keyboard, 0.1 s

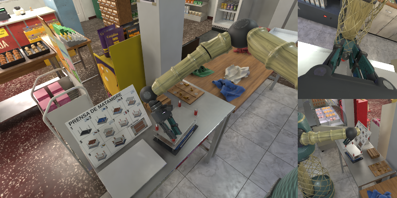R 73 680 460, 50 65 -57, -75 0 -66, 23. Base. Camera 1722, -5 69 73, 100 8 0

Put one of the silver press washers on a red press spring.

> f2 x8
